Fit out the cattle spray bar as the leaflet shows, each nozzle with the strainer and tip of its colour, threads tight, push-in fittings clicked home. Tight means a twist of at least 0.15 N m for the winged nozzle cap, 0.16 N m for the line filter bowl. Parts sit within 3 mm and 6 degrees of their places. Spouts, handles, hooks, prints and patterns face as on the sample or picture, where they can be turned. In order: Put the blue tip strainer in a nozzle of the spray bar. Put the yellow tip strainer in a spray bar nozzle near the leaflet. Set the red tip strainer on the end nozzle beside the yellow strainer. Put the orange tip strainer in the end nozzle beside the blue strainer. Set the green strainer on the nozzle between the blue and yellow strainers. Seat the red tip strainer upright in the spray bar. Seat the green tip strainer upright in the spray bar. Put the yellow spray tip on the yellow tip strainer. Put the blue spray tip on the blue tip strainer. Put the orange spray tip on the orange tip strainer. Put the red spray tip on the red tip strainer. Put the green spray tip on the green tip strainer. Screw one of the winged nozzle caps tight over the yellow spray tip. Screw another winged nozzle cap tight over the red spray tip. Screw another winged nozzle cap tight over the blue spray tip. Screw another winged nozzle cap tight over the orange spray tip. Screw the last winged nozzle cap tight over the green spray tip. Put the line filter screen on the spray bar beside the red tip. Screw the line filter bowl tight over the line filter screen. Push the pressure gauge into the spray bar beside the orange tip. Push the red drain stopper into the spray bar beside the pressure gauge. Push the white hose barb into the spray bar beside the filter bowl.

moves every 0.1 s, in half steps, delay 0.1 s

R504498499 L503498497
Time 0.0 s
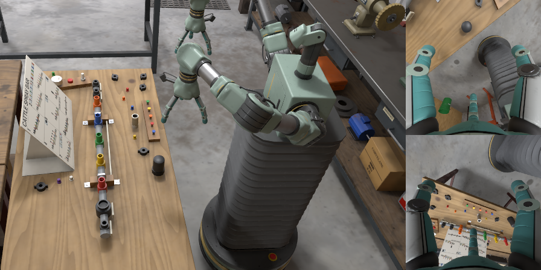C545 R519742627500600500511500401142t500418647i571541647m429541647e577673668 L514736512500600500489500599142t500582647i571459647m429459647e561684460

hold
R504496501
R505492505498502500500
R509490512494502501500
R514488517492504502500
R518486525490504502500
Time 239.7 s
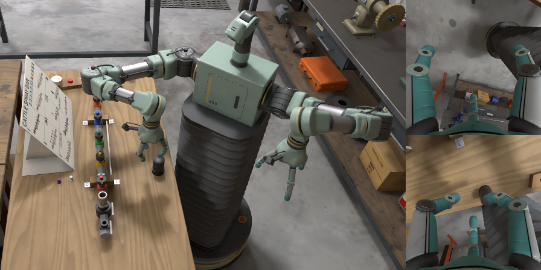C545 R487781502500600499553501585057t500464647i531518647m468518646e431734542 L594736448500600500411500546142t500582647i571459647m429459647e658693471

R539556555500460500500
R524554534502470498500
R510542516500482500500
R501522506
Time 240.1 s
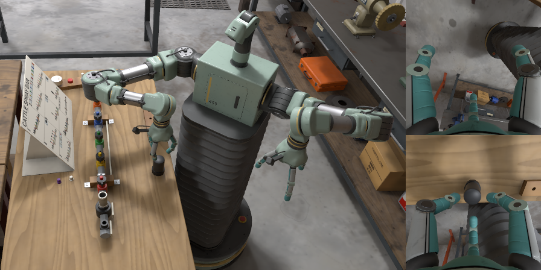C545 R495790512500600500531500595057t500464647i531518647m468518646e432740541 L594736448500600500411500546142t500582647i571459647m429459647e658693471

R498508502500496500500
hold
hold
hold
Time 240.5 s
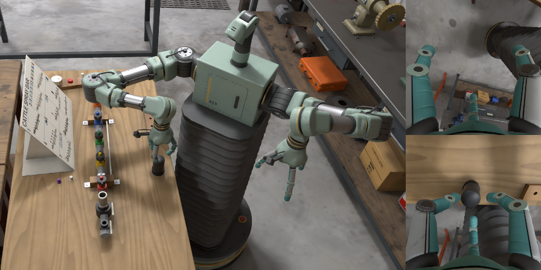C545 R495794512500600500527500596057t500464647i531518647m468518646e432742541 L594736448500600500411500546142t500582647i571459647m429459647e658693471

R499514496
R498530492t500503500i498499500m502499500
R499542494t500504499i495497498m504497499
R500542498t500502500i498499500m502499500
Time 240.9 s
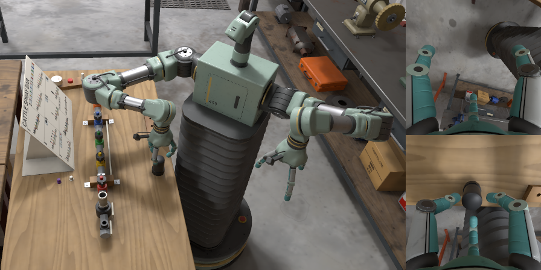C545 R495797511500600501527499596055t500465647i531518647m469518646e432743541 L594736448500600500411500546142t500582647i571459647m429459647e658693471

R500528502
hold
hold
Rt500505500i496498500m503498500
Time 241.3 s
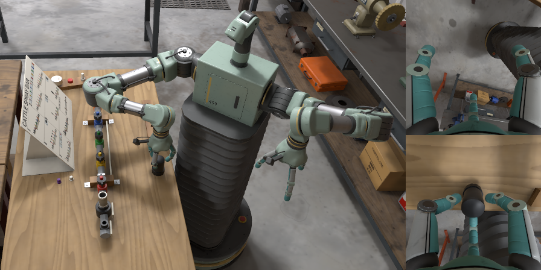C545 R495802511500600501527500596052t500466647i529517647m471517646e433747542 L594736448500600500411500546142t500582647i571459647m429459647e658693471

R500498502i495497500m504498500
Rt500506500i495497500m504498500
Rt500506500i495497500m504498500
Rt500501500i495497500m504497500
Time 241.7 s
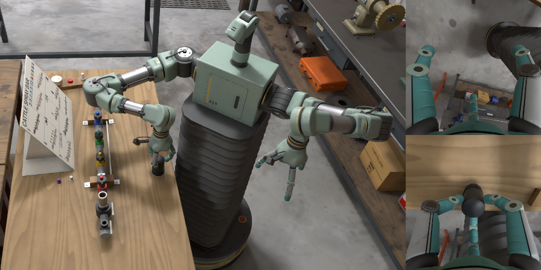C545 R495802511500600500527500596042t500472647i525514647m474515647e433747542 L594736448500600500411500546142t500582647i571459647m429459647e658693471

Rt500503499i496498498m503498499
Rt500507497i491495496m508495497
Rt500512495i486492493m513492494
R498496502t500512495m514492494
R498482502500496500500t500511496
